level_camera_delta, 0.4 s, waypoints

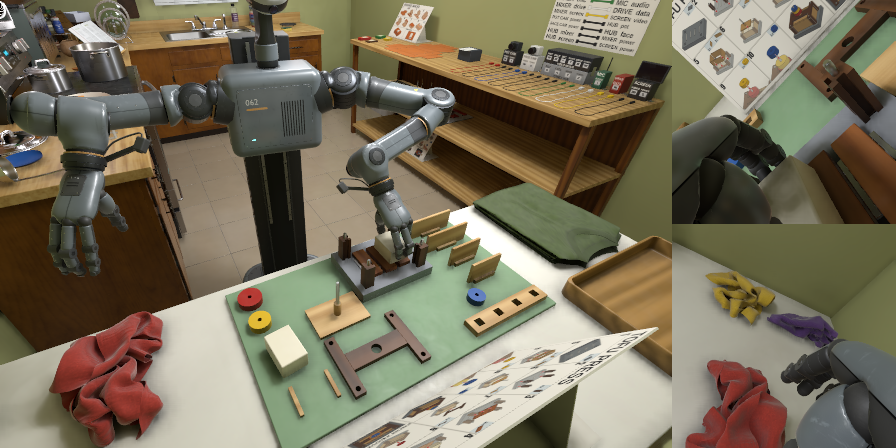R -419 418 489, 0 100 0, -3 0 -100, 96, tips 17 -13 122, 29 106 123, 6 107 125, -18 107 121. L 145 587 695, 14 99 5, -47 2 88, 73, tips 16 1 124, 27 -89 125, 6 -89 125, -13 -42 60. Camera 672, 0 60 80, 100 0 0

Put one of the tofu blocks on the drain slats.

R500500500t500500500r500500500 L500501500500500500503t500503500i500498500m500498500r500500500
